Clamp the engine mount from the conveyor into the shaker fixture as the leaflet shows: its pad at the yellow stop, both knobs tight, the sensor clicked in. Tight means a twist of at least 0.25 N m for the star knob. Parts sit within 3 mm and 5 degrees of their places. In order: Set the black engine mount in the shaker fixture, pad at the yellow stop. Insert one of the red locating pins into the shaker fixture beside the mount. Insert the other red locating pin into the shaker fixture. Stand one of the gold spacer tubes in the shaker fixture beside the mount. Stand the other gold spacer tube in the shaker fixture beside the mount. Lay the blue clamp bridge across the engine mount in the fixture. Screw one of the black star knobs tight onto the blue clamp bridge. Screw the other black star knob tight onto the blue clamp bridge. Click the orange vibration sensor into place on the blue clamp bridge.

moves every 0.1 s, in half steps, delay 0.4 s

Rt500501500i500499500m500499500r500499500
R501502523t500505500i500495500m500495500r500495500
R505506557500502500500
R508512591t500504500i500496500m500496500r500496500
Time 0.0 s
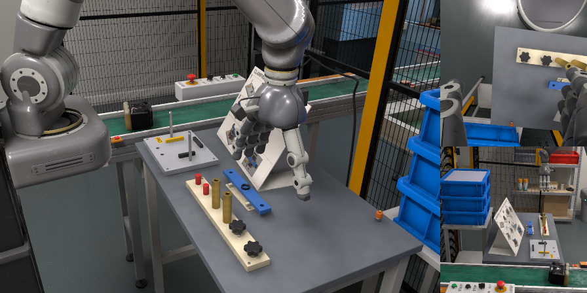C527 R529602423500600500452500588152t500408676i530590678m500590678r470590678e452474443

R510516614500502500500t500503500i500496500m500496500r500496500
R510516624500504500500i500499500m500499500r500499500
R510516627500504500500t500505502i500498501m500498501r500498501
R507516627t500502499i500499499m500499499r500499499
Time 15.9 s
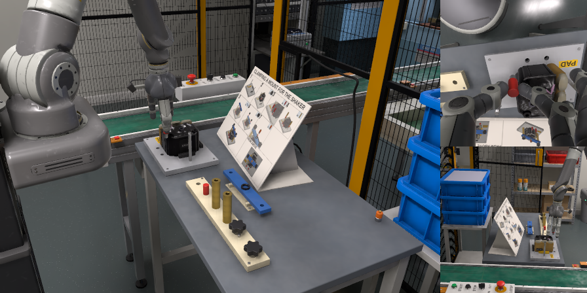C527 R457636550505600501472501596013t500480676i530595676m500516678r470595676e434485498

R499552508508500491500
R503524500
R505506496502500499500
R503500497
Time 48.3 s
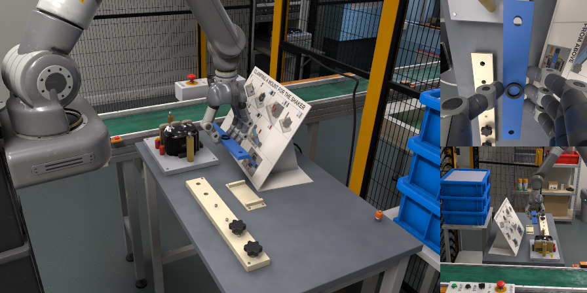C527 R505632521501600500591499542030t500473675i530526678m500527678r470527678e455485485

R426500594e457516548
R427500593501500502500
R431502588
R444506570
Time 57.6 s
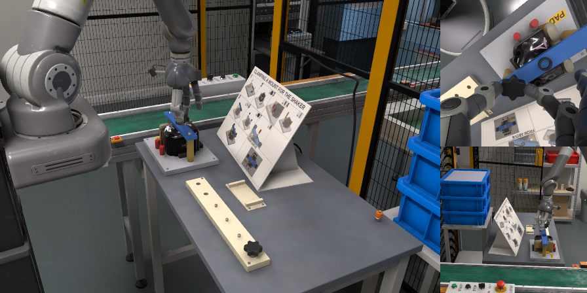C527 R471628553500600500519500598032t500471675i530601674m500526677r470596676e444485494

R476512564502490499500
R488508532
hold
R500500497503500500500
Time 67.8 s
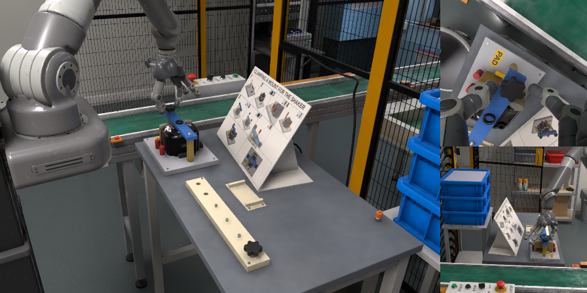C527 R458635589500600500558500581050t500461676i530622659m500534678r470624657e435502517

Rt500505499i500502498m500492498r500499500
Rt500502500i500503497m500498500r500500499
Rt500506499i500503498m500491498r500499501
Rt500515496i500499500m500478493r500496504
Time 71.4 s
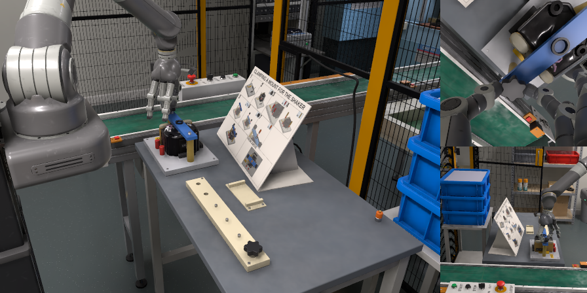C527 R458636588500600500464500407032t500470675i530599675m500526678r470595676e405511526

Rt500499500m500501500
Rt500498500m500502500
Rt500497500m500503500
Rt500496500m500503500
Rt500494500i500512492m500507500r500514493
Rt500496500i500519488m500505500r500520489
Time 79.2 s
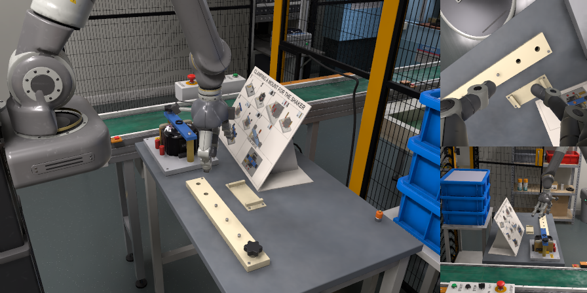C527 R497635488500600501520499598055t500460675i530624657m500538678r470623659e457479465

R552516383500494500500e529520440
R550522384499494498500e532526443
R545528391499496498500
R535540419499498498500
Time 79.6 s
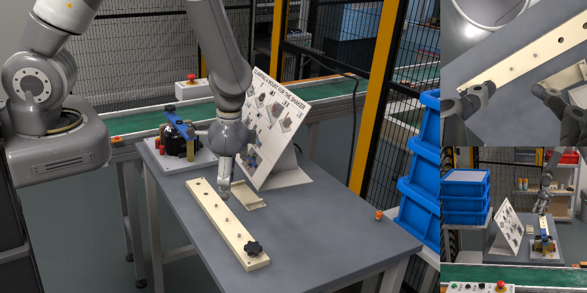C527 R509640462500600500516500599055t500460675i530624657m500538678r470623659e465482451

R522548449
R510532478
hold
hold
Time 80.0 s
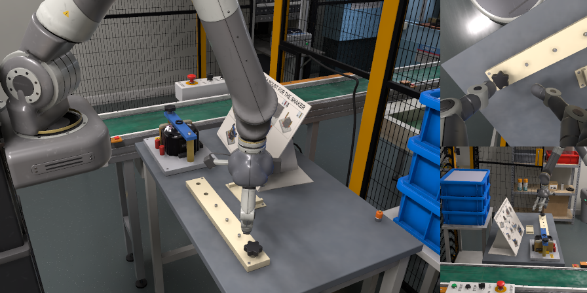C527 R520645437499600501512499599055t500460675i530624657m500538678r470623659e473487436

hold
hold
hold
R502524499500498500500t500508500m500492500r500502498
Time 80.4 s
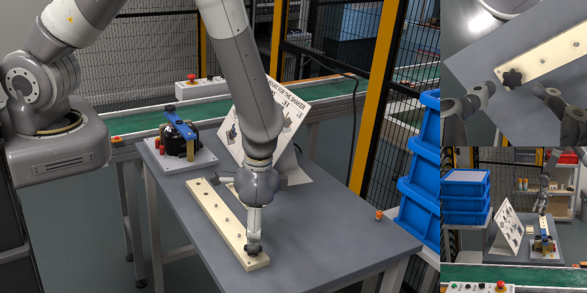C527 R522651432500600500511500599055t500460675i530624657m500538678r470623659e479493432

R500546497500496500500t500511500m500488500
R500546497500496500500t500511500m500488500
R502532499t500502500m500497499r500502498
R500516500t500509498i500496504m500486496r500499500
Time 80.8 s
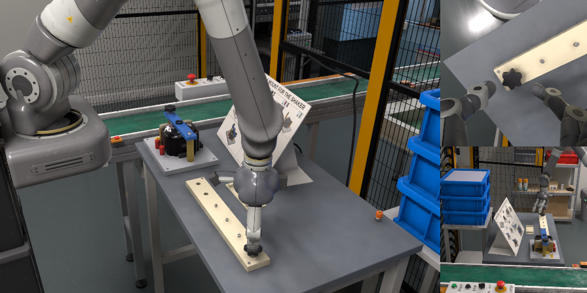C527 R522651432500600500511500599055t500460675i530624657m500538678r470623659e479493432

Rt500518494i500494505m500473490r500497503
Rt500524491i500493506m500465485r500494505
Ri500492506m500467486r500494505
Rt500523492i500492506m500466486r500493505
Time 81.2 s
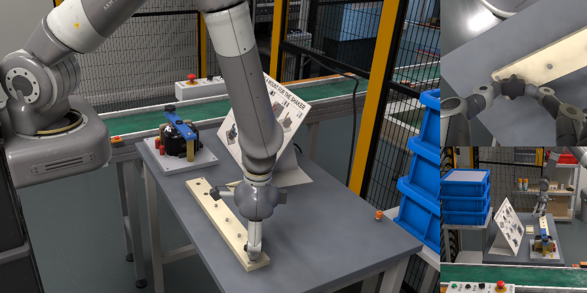C527 R522660432500600500509500600036t500468676i530624657m500528678r470622660e485499431

Ri500492506r500494504
Ri500492505r500495503
R498496501i500492505r500494504
R498466504i500492505r500493504
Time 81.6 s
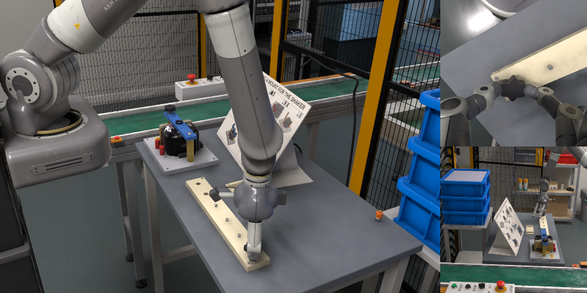C527 R522660432500600500509500600032t500470675i530616664m500526677r470614666e485500431

R495436515i500492505
R477436552500498500500
R460450591500496500500r500496502
R454460612498494501500
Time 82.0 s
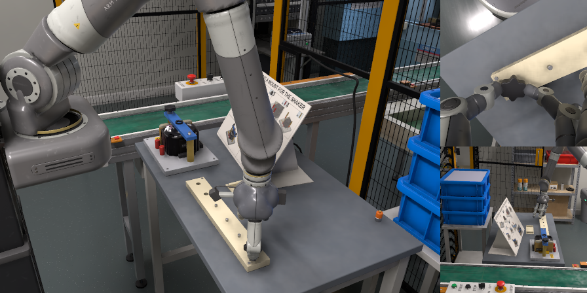C527 R522659432500600500509500600032t500470675i530606671m500526677r470607671e485499431

R450466616500494503500
R449468614501494502500r500497501
R449466614
R450466616501496502500r500497501
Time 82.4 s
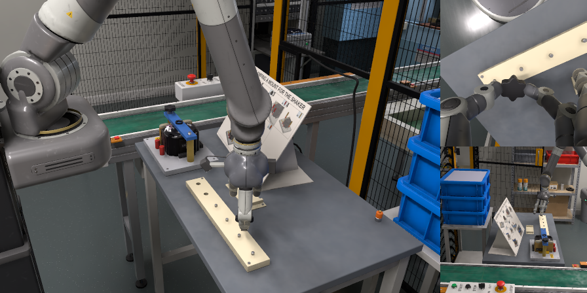C527 R516646446501600500507500600032t500470675i530599675m500526677r470601674e475489439

R450466616501494502500
R451468614500494500500
R453470616500494500500
R453472619501494502500
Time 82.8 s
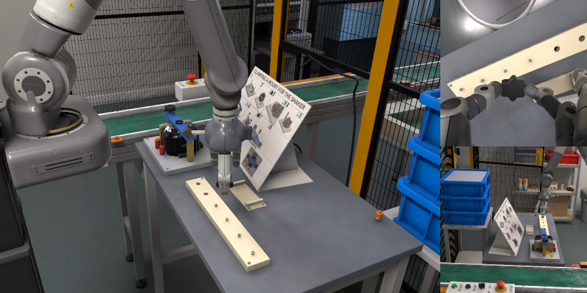C527 R504639472501600500503500600032t500470675i530599675m500526677r470597675e465481454

R455478619501494502500
R461484619501494502500
R462490624501494502500
R466498625501494502500
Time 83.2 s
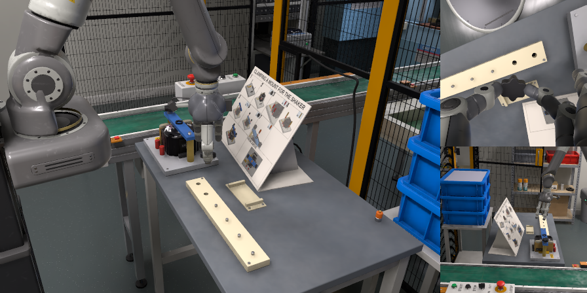C527 R493631498501600500498500600032t500470675i530599675m500526677r470596676e454478465

R471504621e499528565
R475510596500496500500
R480514565
R491510532
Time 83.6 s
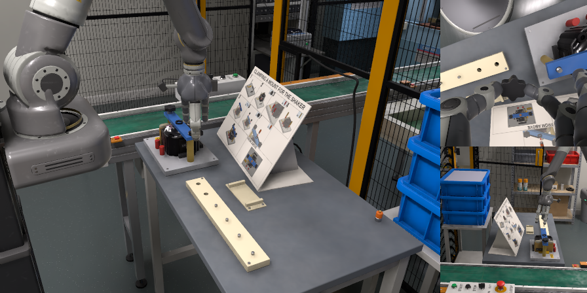C527 R484628526500600500494500600032t500471675i530599675m500526677r470596676e450479476

R498504507503500500500
hold
R499498498
hold
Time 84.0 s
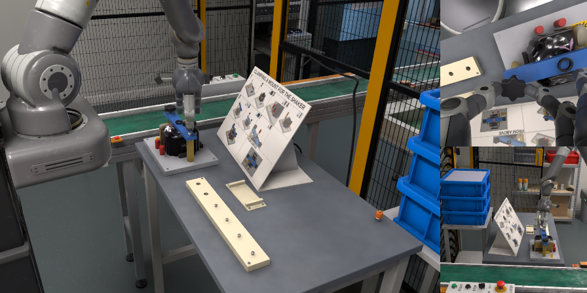C527 R478631544500600499492501600032t500471675i530599675m500526677r470596676e450485489

hold
R502506499
R502510499
R501510502
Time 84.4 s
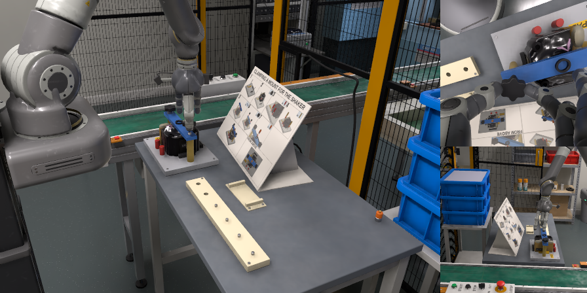C527 R478631545500600500492500600032t500471675i530599675m500526677r470596676e450485489

R500510500
R500508500
R500506500
hold
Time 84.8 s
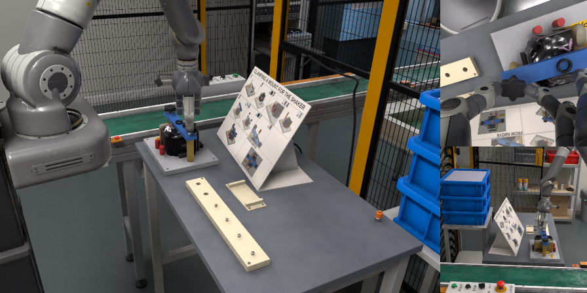C527 R478632545500600500492500600032t500471675i530599675m500526677r470596676e450486490

hold
R500502500500548500500
R502502499500598500500
R502502499500614500500
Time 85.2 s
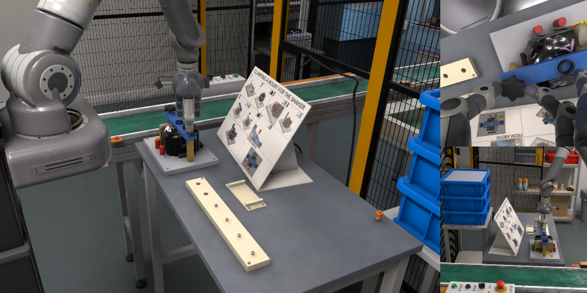C527 R478634545500600500492500600032t500470675i530599675m500526677r470596676e451487491

R502502499500614500500
R502502499498614501500
R502500499498614501500
R502500499500614500500
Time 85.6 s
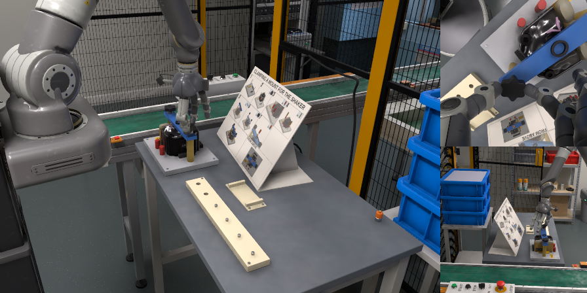C527 R479634545500600500539500592032t500470675i530599675m500526677r470596676e448486492

R500498500500614500500
R500496500500612500500
R500494500500604500500
R500492500500564500500
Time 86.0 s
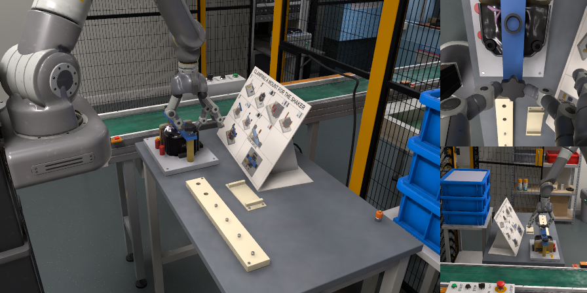C527 R479634545500600500596500527032t500470675i530599675m500526677r470596676e441487497

hold
hold
hold
R500494500500500500500t500512496m500482494
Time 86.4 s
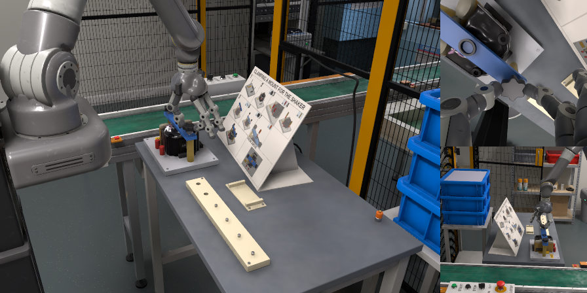C527 R479634544500600500586500449032t500470675i530599675m500526677r470596676e433487502

Rt500501500m500499500
Rt500499500m500501500
Rt500498500m500502500
Rt500497499m500503499
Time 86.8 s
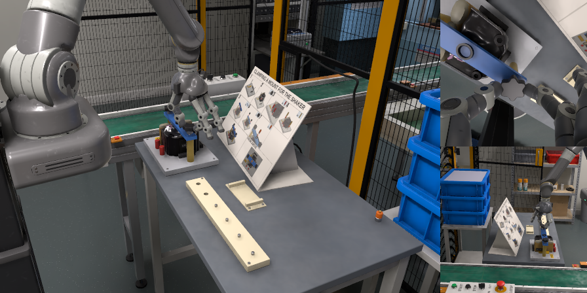C527 R479634544500600500585500447032t500470675i530599675m500526678r470596676e432488503

Rt500495500i500507496m500506500r500508496
Rt500495500i500514491r500517491
Rt500498500i500515490r500517490
Ri500515490r500516489
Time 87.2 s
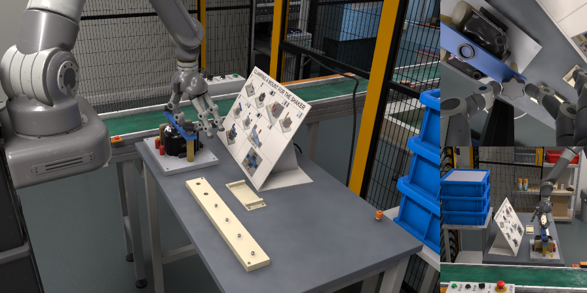C527 R479633545501600500584500446038t500467676i530599675m500529678r470596676e432487502

Ri500513490r500512491
R505502496r500510492
R512506492i500505495
R516506494
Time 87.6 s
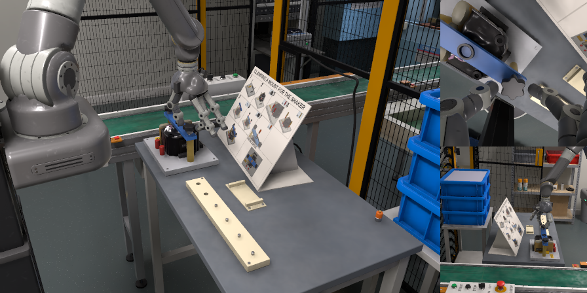C527 R479633544500600500584500446047t500463676i530613666m500534678r470612667e432487502

R517502504500498500500r500501499
R527500513500494500500t500502500i500501499
R546502519500492500500
R555502508500492500500t500505500i500501500r500502498
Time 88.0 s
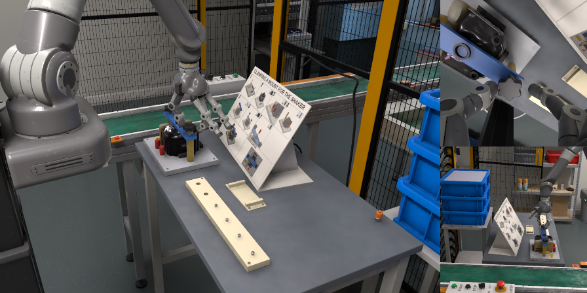C527 R480634544500600500584500446048t500462676i530623658m500534678r470624658e433488503

R553500485500490500500t500507500
R539500463500488500500
R516500446500488500500t500508499
R487502440500488500500
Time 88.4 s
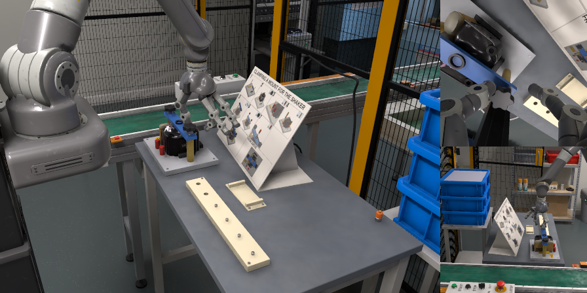C527 R487634547500600500587500450052t500459676i530624657m500534678r470623659e436490504

R463502452500488500500
R452502473499488498500t500497500
R448502498499488498500t500495501
R452500524500488500500t500493501
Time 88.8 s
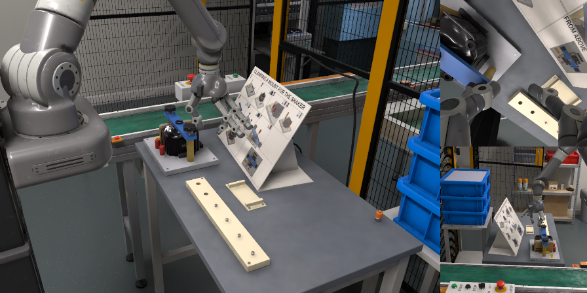C527 R494634539500600500590501457043t500468675i530625657m500534678r470623659e442490502

R466500549500488500500t500491502
R489500563500490500500t500489502
R518500578502490499500t500490502
R539502559500490500500
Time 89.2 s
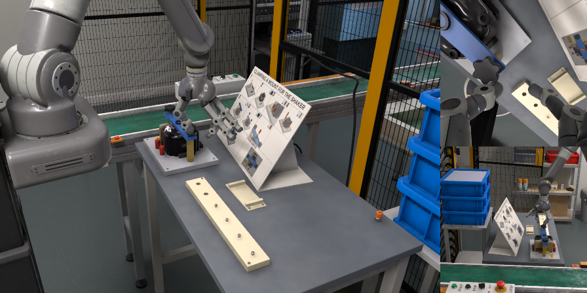C527 R484634534500600500594500465040t500471674i530625657m500534678r470623659e439486497

R550500530500490500500t500502500
R552498502502490499500t500504499
R548500479502490499500t500507499
R534500457500490500500t500508499
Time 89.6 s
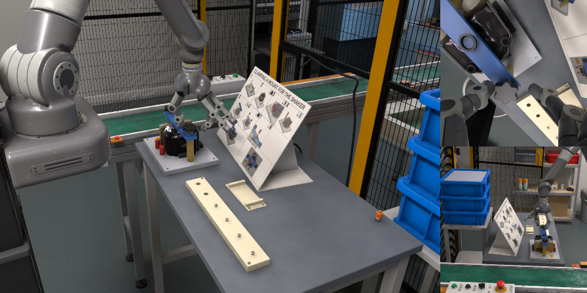C527 R483635547500600500597500474053t500457677i530625657m500534678r470623659e437489502

R511500437498488501500t500509499
R482502431498486501500t500505499
R459502453500486500500t500499500
R450502483499488498500t500496500
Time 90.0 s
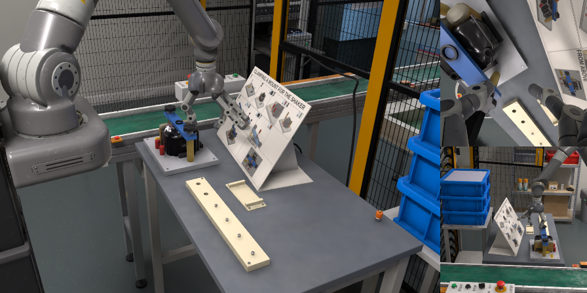C527 R493634549500600501598500480053t500458677i530625657m500534678r470623659e443492504

R448502508500488500500t500494501
R454502532500488500500t500492502
R467500556500488500500t500490502
R489500579502490499500t500489502
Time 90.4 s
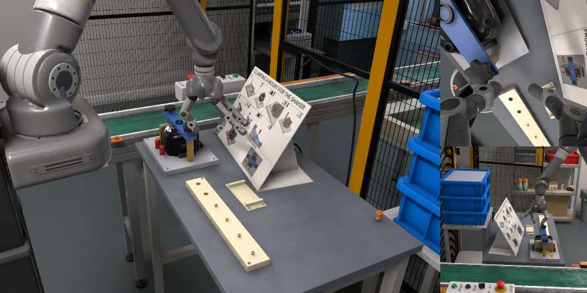C527 R490634537500600500599500489041t500470674i530625657m500534678r470623659e444488498

R519504576502492499500
R538502546500490500500t500501500
R550498517500490500500t500503500
R551498495502490499500t500506500
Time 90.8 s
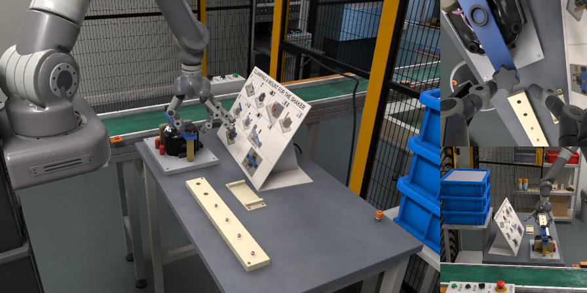C527 R481634543500600500600500499051t500460676i530625657m500534678r470623659e440487498

R546500470502490499500t500508499
R532500445500488500500t500509499
R509500423497486500500t500507499
R478502439500486500500
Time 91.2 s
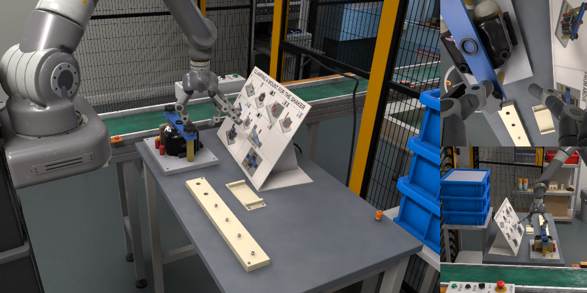C527 R489635552500600500600500506055t500455677i530625657m500534678r470623659e443492504

R458502468500486500500t500497501
R448502492498486501500t500495501
R445502516498488501500t500493502
R451502541500490500500t500491502
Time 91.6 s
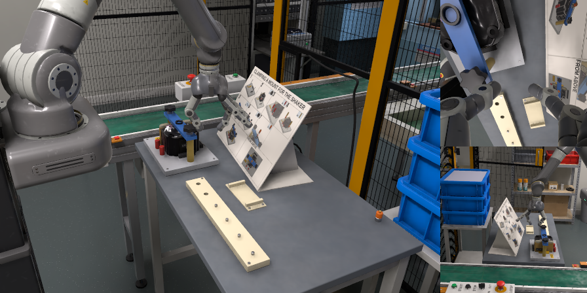C527 R494635542500600500599500513042t500468675i530625657m500534678r470623659e447491499

R464500569502490499500t500491502
R494502578500490500500t500496500
R520502559500490500500t500501500
R540498534502490499500t500503499
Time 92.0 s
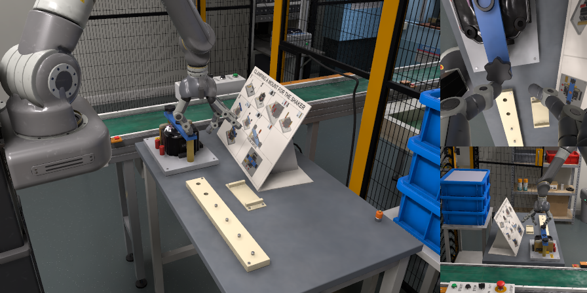C527 R484635539499600499597501522044t500467675i530625657m500534678r470623659e444487497

R550498512502490499500t500505499
R552500489500490500500t500507499
R548500461500490500500t500508499
R533500434500488500500t500507499
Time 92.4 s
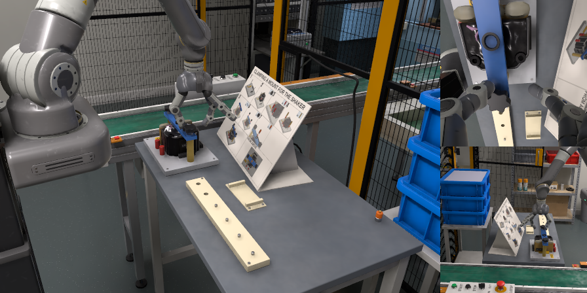C527 R483635553500600500595500531054t500457677i530625657m500534678r470623659e443491502

R500502431500486500500
R473502454500486500500t500497500
R452502476500488500500t500495501
R443502499500488500500t500493501
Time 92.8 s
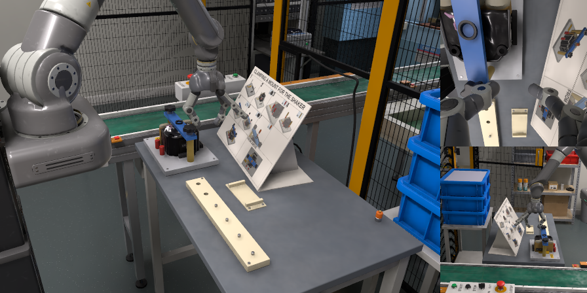C527 R494635551500600500593500536043t500468675i530625657m500534678r470623659e448493502

R442502525500488500500t500491502
R447502536500466500500t500492502
R461502526499424498500t500497501
R480502502500424500500
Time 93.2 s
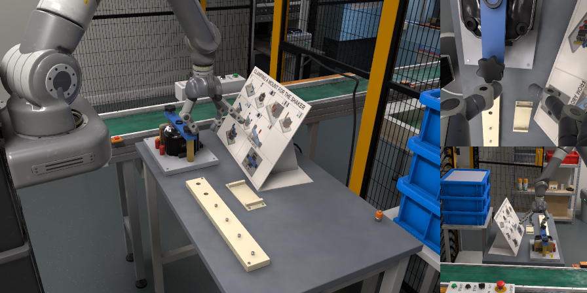C527 R488635541500600501589500545041t500469674i530625657m500534678r470623659e448489496

R495500491501464502500t500502500
R500498497500492500500t500503500e496498501
hold
R498500501t500502499
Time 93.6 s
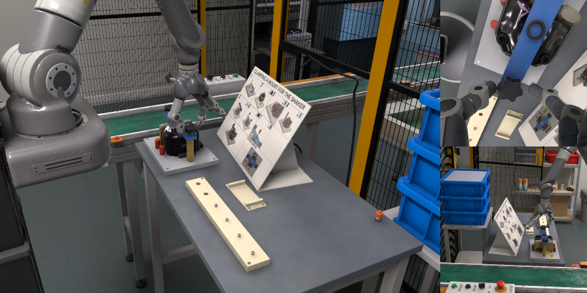C527 R479636546500600500565500576051t500460676i530625657m500534678r470623659e446488496

hold
hold
Rt500504500m500496500r500502498
Rt500508500m500493500
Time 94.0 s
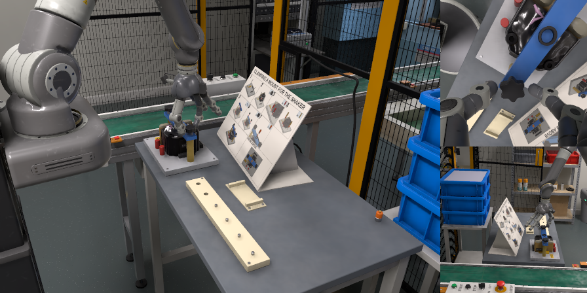C527 R478636545500600500558500582049t500462676i530625657m500534678r470623659e446487495

Rt500506499i500498501m500490498r500500499
Rt500502500i500499500m500497500r500502498
Rt500502499m500497499
Rt500512497i500501499m500483495r500502498
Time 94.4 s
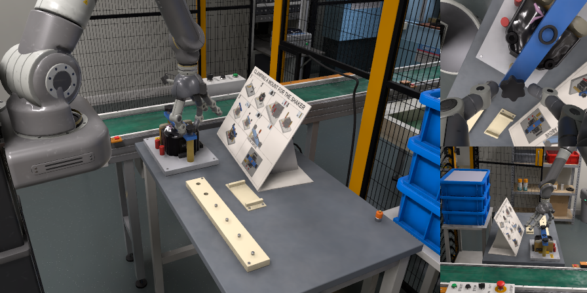C527 R478636545500600500558500582044t500465676i530625657m500532678r470623659e446487495

Rt500520494i500499501m500470489r500498502
Rt500524492i500495504m500466485r500494505
R500498500500506500500i500494505r500493506
R500498500500538500500t500524491i500493505m500466485r500492506
R502498499500570500500r500494504
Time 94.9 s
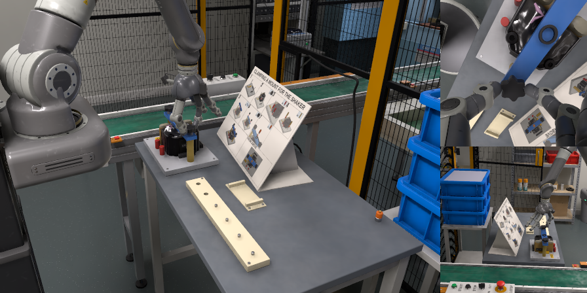C527 R479636545500600500558500582034t500469675i530618662m500527677r470620661e446487495

R502498499500584500500i500497502r500495503
R502498499500586500500
R502498499500586500500i500501499r500495503
R500498500500580500500r500494503
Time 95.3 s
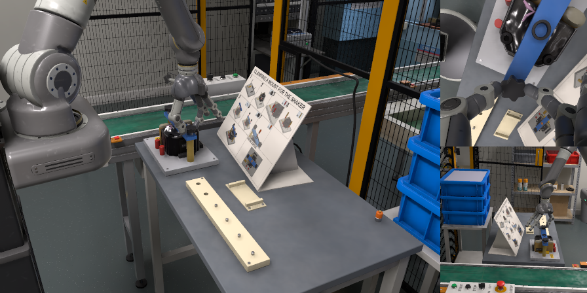C527 R479636545500600500573500568033t500470675i530610669m500526677r470612668e445487496

R500498500500550500500
Rm500465485r500495502
R500498500500504500500r500495503
Rr500494503
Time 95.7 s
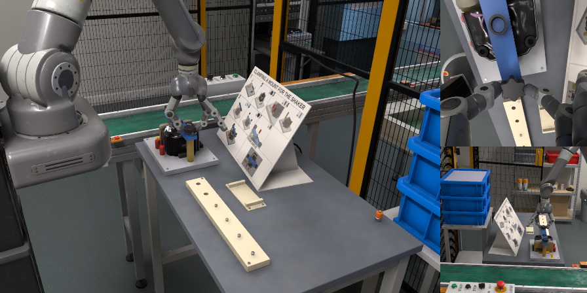C527 R479636545500600500600500509033t500470675i530605672m500526677r470606671e440488500

Rt500518494i500504498m500473490r500496502
R500498500500506500500t500506498i500502499m500490497r500501499
R500498500500508500500t500499500i500499500m500501500r500504498
R500498500500508500500t500498500i500498501m500502500
